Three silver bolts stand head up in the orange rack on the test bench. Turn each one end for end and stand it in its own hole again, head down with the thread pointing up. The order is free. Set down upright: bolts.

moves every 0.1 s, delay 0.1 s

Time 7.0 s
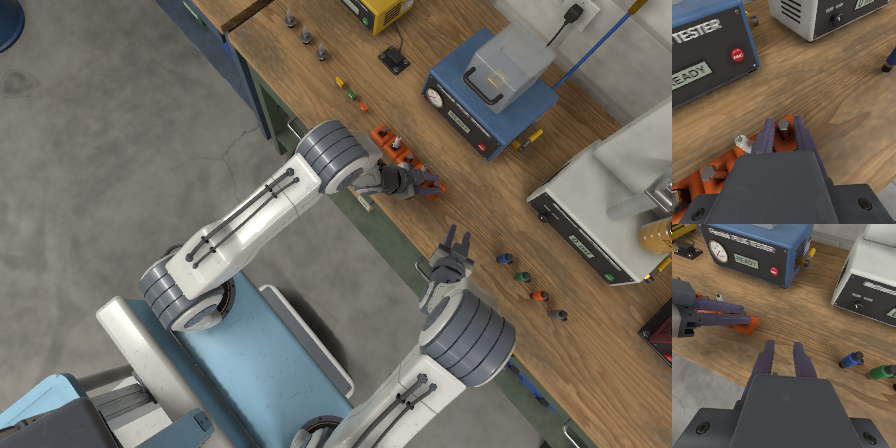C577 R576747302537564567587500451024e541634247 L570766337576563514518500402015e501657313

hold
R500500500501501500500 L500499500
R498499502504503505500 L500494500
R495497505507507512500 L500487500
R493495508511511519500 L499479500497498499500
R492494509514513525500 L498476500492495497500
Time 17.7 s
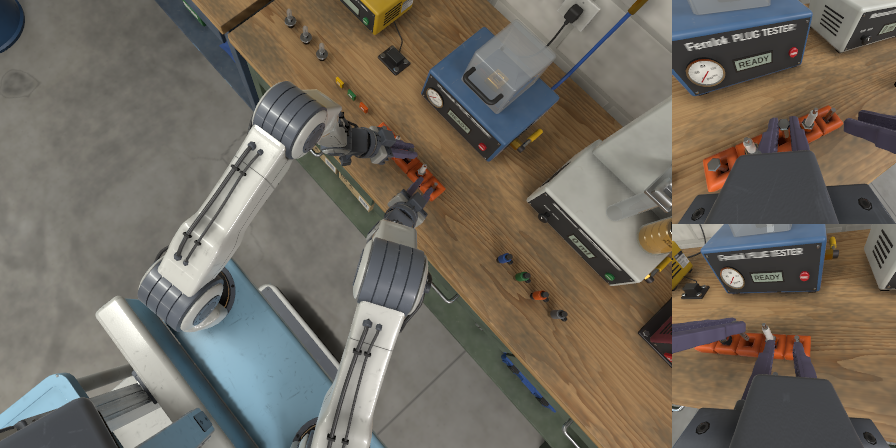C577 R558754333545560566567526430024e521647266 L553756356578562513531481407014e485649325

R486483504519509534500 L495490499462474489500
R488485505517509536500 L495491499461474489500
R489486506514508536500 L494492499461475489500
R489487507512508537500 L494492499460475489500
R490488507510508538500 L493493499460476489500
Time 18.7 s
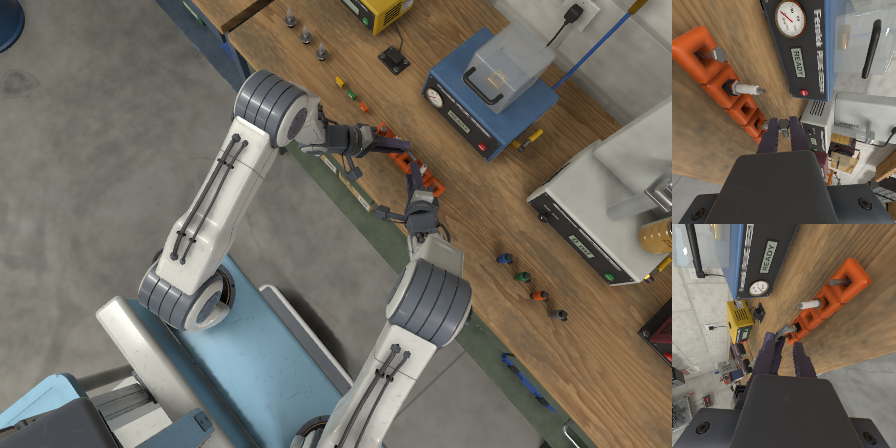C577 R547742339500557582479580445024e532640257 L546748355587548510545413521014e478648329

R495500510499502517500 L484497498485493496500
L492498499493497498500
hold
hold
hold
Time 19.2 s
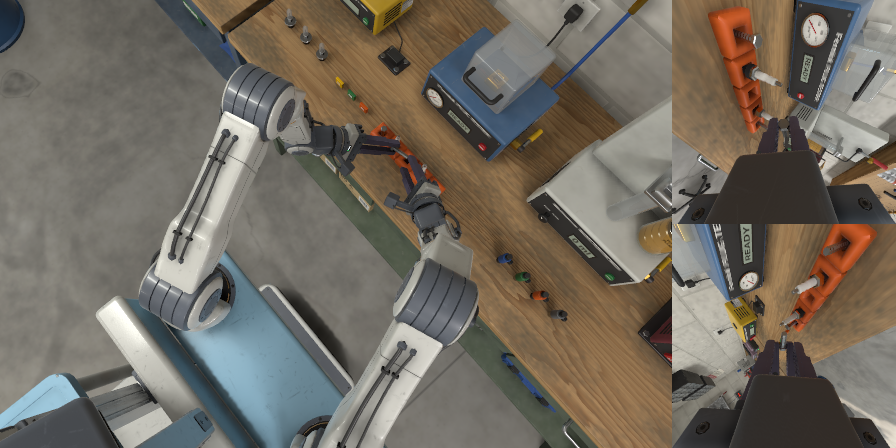C577 R545742342489556582457572445024e534642258 L540747354589545509536419547014e474648331

R500504506
R499509513500501499500
R498512518
R498513518
R499510514500500499500
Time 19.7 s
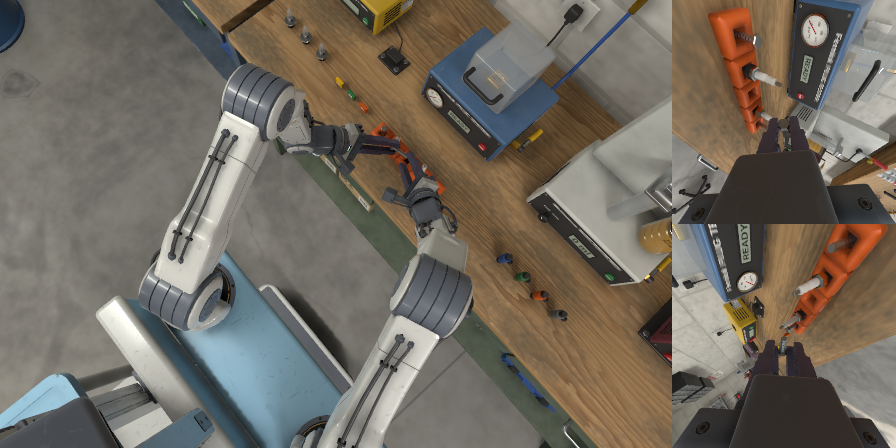C577 R545745347490556582458572445024e534646260 L540747354589545509536419547014e474648331

R499508510
R499504507
R499502504500500500476
hold
hold
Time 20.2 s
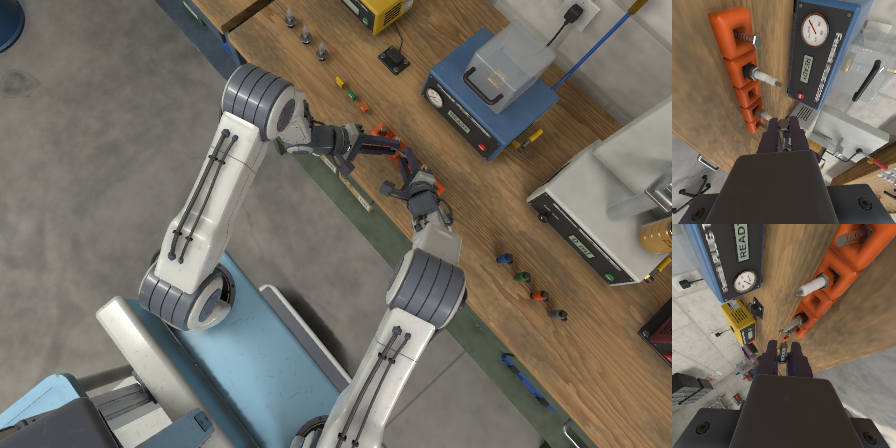C577 R545747351490556582458572445008e533650262 L540747354589545509536419547014e474648331

R500500500
L500500499500500500517
hold
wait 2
R501500500 L498499501
R505500499500499497500 L487496503501500500500
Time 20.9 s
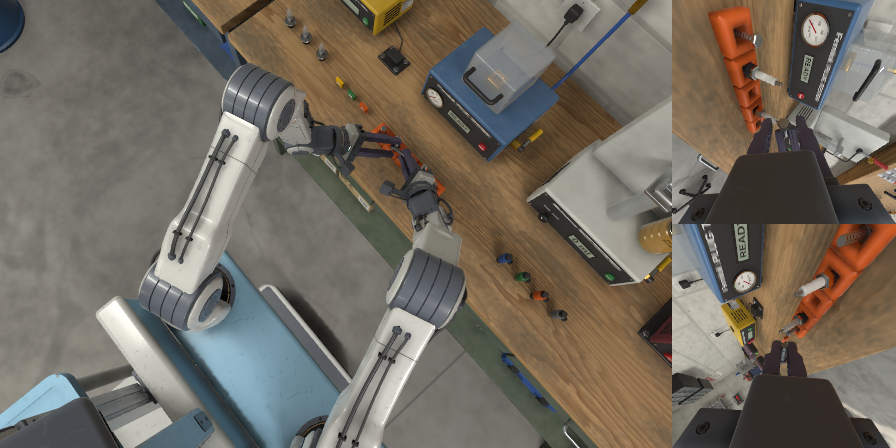C577 R545747351490556582458572445008e533650262 L540747354589545509536419547031e474648331

R510501499501499493500 L475493506504502501500
R511501500502497485500 L470495511516508504500
R510502502503496476500 L473500516529515507500
R508502503503494467500 L480506517539520509500
R506503504502494460500 L485508517542523510500
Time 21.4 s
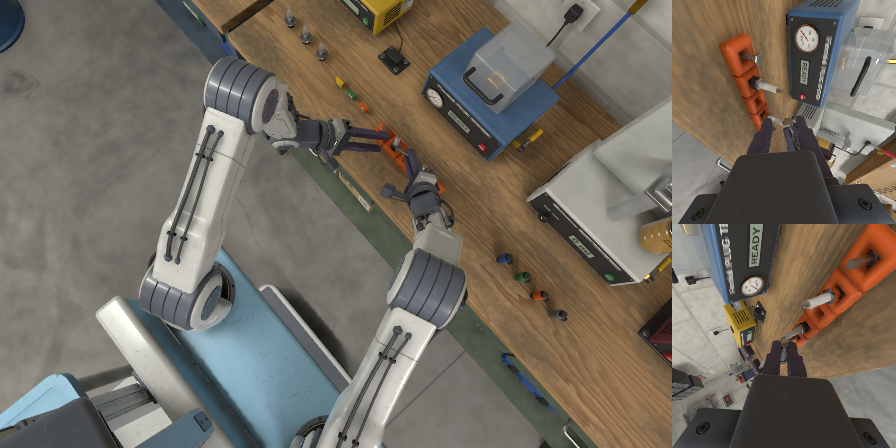C577 R548748351496556583472579446008e533650263 L531746358588547510543415530031e468645333

R506503504499494456500 L490509516542524511500
R505505504496494455500 L492509515542524511494
R505505505492494455500 L495509514542525511500
R504505505490495456500 L496510513541526511500
R503506505487495456500 L497511514540526511500
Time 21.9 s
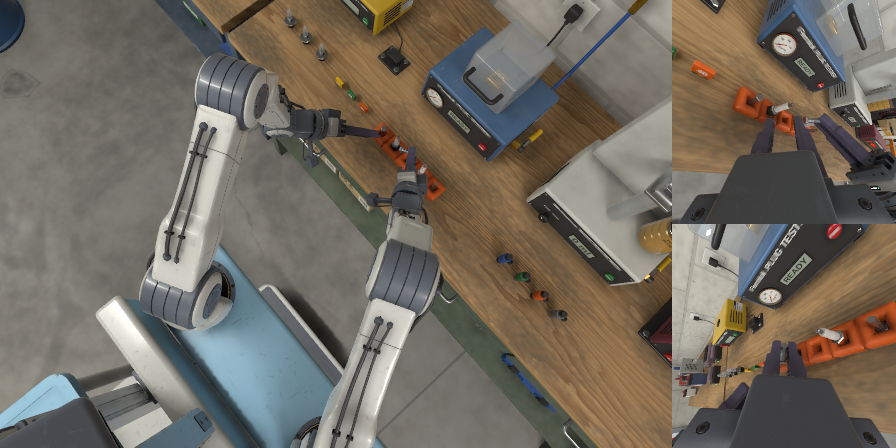C577 R551750353522551583529578444008e525653267 L526749365583554512553427458025e465646334

R503508504485496457500 L498511514540527511500
R503511505482496458500 L500512514539528511500
R503514505480497461500 L503513514538528511500
R502519505484498471500 L506514511532523510500
R501523503490499483500 L507513509524517508500
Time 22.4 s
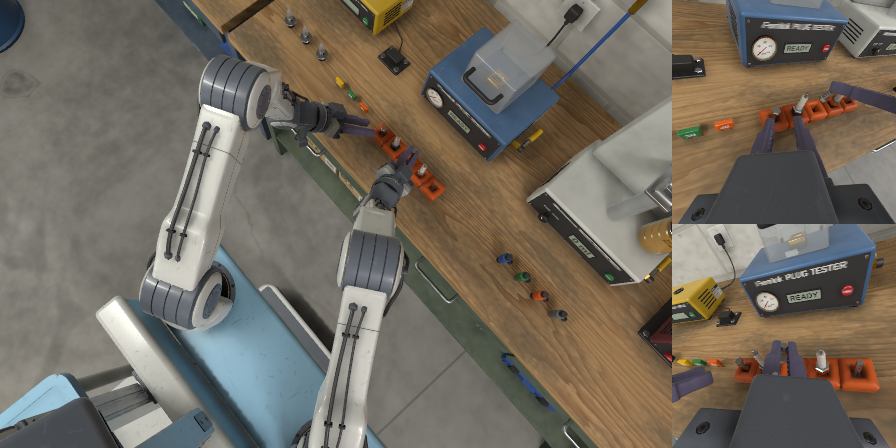C577 R552754355549546574570530435008e514660272 L526755371579560512532477408025e465649335

R501518501496500493500 L506508505514510505500
L503504503
hold
hold
hold
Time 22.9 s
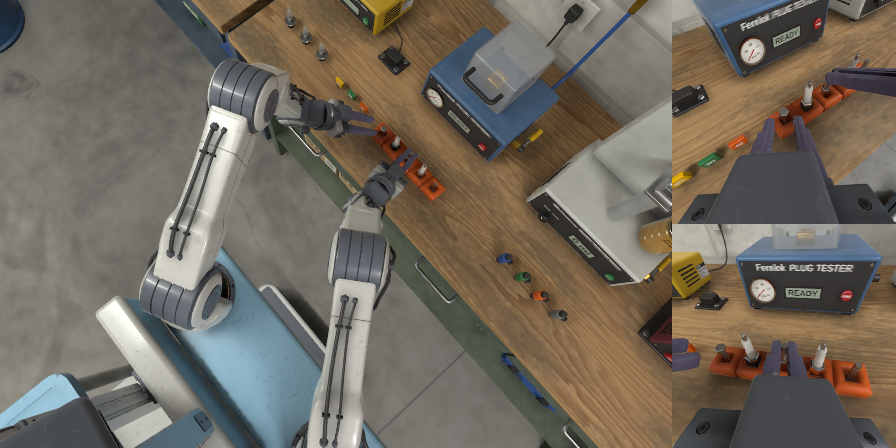C577 R552760356555545570574513434008e511668275 L528758373576563514517500402025e468652336

R500500500
R499502500
R498504500501499499500
R498505500
R499505500
R499504499500500500500
R499503496
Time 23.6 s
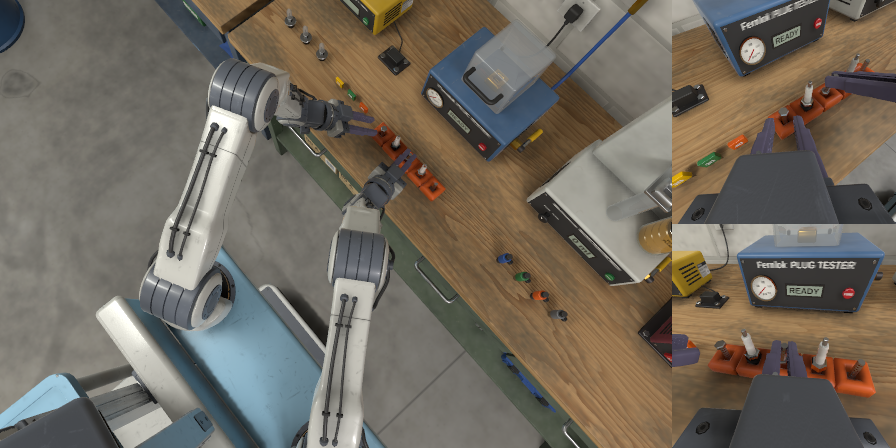C577 R552762356555544571574513434008e511670275 L528758373576563514518500402025e468652336

R499502495499500500500
R499502495497500500500
R500502497493500501500
R500502499489500501500
R500502500487500502500
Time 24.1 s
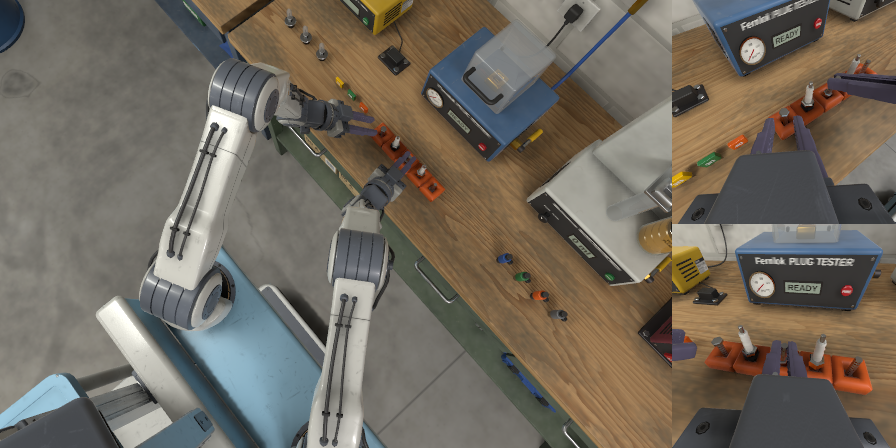C577 R552762355555546570574511434008e511669275 L528758373576563514518500402025e468652336

R500503502488500501500
R500504502491500501500
R500505503493500501500
R500506503
R500506503498500500500
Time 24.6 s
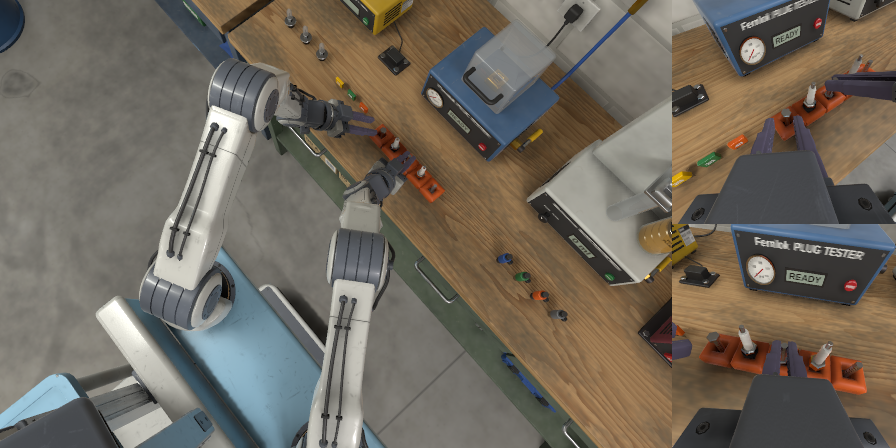C577 R552764355554558561574502433008e511667274 L528758373576563514518500402025e468652336

R500505504
R500506503
R500505503
hold
hold
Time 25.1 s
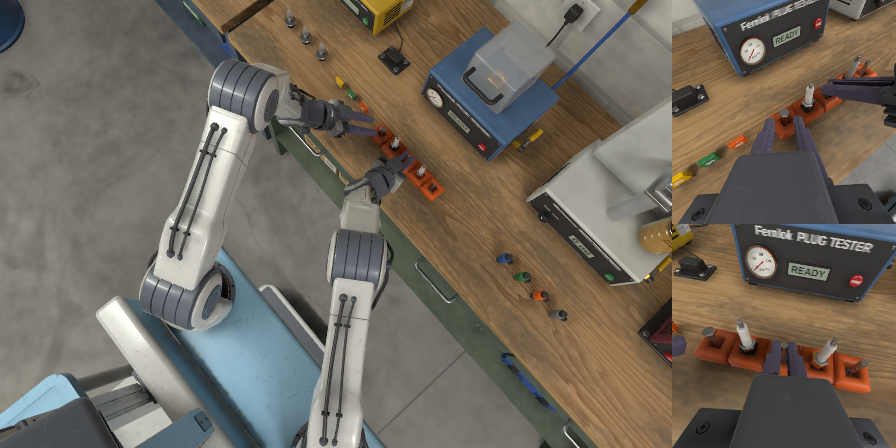C577 R552767356554559560574500433008e511670275 L528758373576563514518500402025e468651336

hold
R500501500500500500516 L506505501
L513511502
L518516503
L519516504
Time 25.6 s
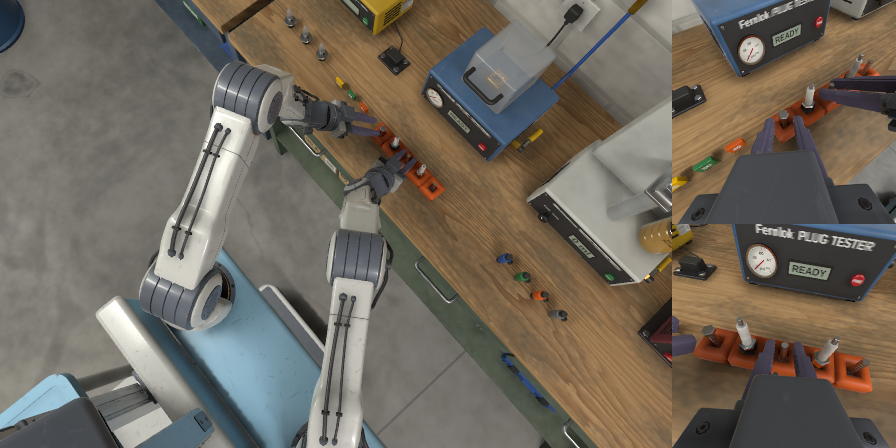C577 R552767357554559560574500433024e511671275 L531760374576563514518500402025e469653336

R500499500 L515513503
L512510502
L507506501
L504504501500500500475
L502501501
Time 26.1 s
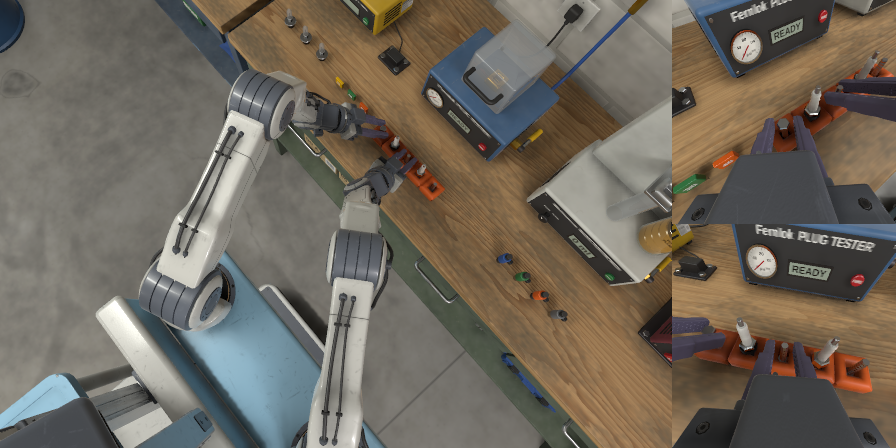C577 R552767357554559560574500433024e511671275 L536766375576563513518500402024e473660336

R500500500
hold
R499499499 L500499500
R494493495 L500493500
R487484490501500501500 L500486500500499500500
R479474487505501506500 L500478500497497499500
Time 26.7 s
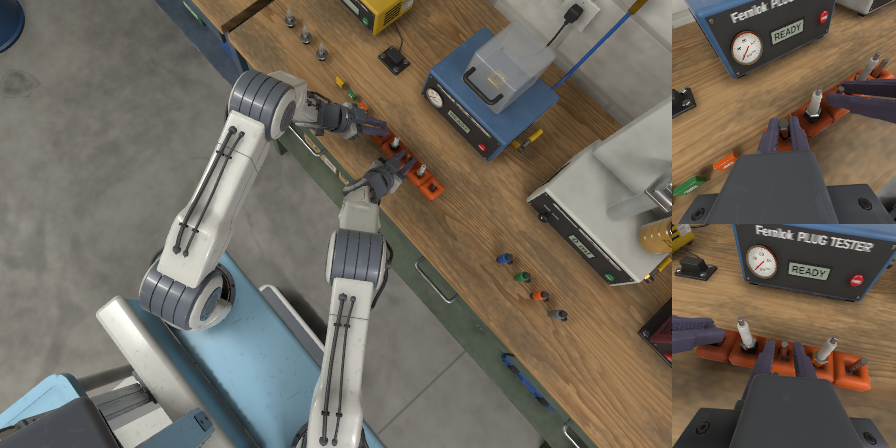C577 R551766356554559560574500433024e510670275 L537765375576563514518500402014e473660336

R475467488511502511500 L499476499492493497500
R476468493516504519500 L498477499483485493500
R478472497520505525500 L497481499473478490500
R483478501521506530500 L496485500467473487500
R485482503520506533500 L496487500464472486500
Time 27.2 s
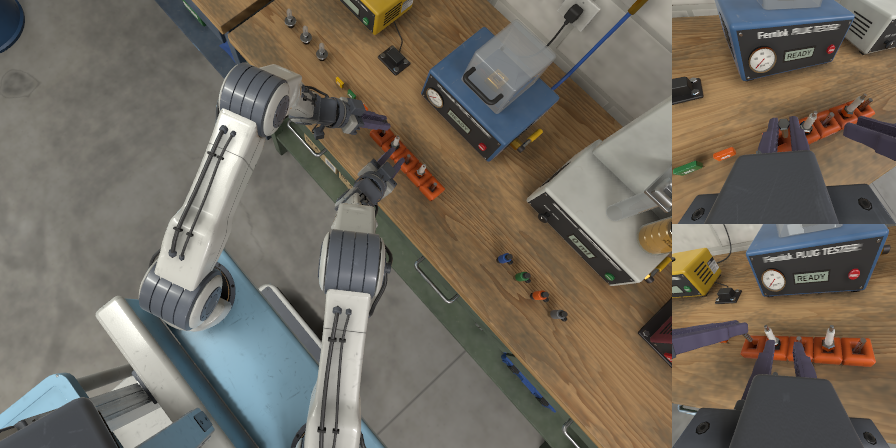C577 R541753352543557570567531433024e508654271 L536755375579560515536476410014e472652334

R488484505518505534500 L495489500464472486500
R488485505516505535500 L495491499463473486500
R489486506514505536500 L494492499462474486500
R489487506512504538500 L493492499462475485500
R490488508509504538500 L492493499461476485500
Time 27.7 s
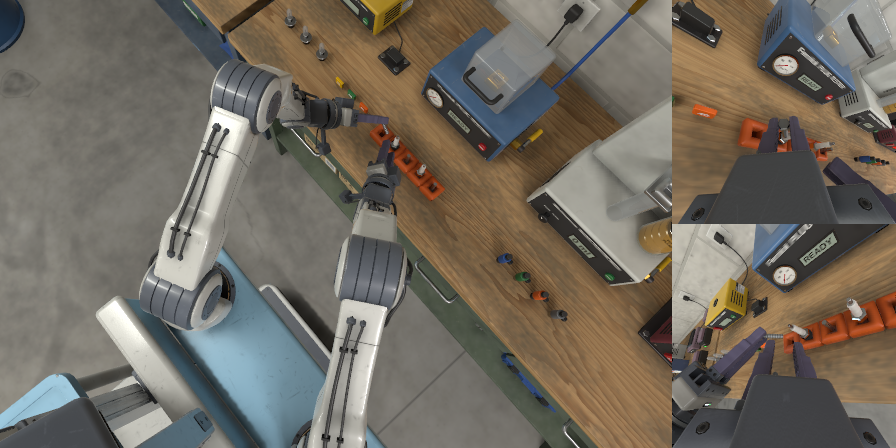C577 R535746354520555581533575442024e514648268 L534751375584551518554427458014e469651335

R490489508507503539500 L491494499461476485500
R490491510504503539500 L488494499461477485500
R491493510502503538500 L485494498462478485500
R492496512500503533500 L481494498468482487500
R492499513499502526500 L479495497475487490500
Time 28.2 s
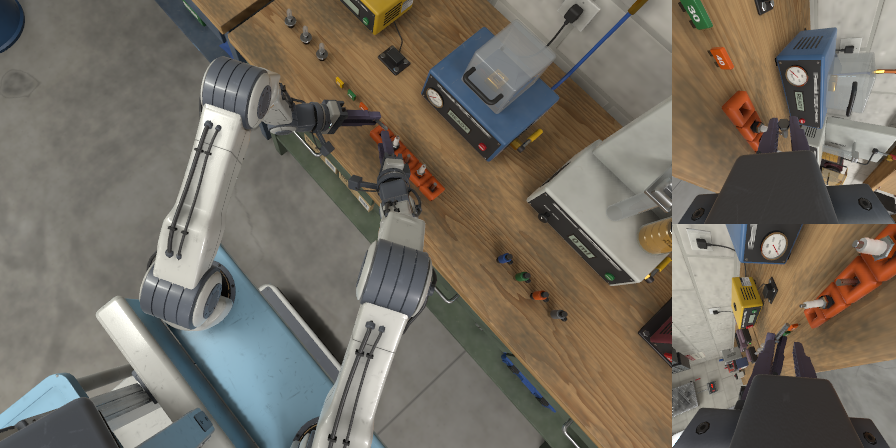C577 R531742359494552585482583448024e522647266 L529748374588543521537411525014e465652337

R495501509499501516500 L484496498486493494500
hold
R499499501 L498499499498500499500
R500499500500500501500
hold
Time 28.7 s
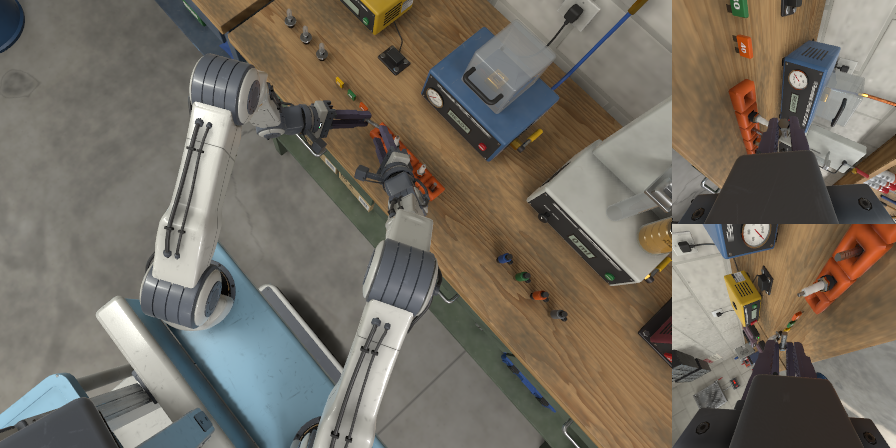C577 R529742361485551585466578447024e525651266 L524747373589540521528415544014e460652338

R500500500
R500501501
R499504507
R498508513500501501500
R497511517
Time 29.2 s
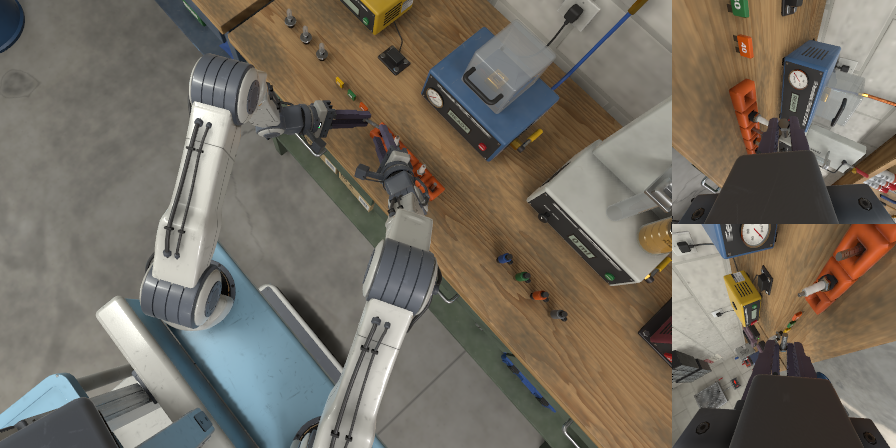C577 R529743363485551585466578447024e525651266 L523747373589540521528415544014e460652338

R497511517500502501500
R498509515
R498507511
R499504507
R499503504501500500476
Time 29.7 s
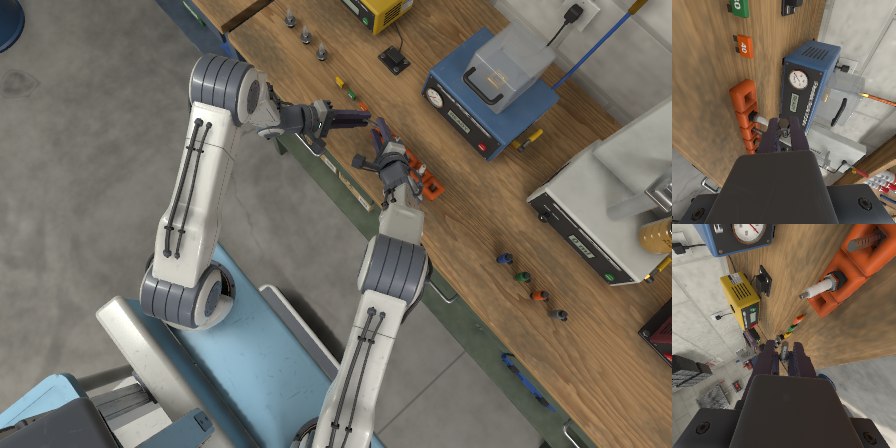C577 R528747369486551585464577448024e523658270 L524747373589540521528415544014e460652338

hold
hold
hold
L500500500500500500517
hold
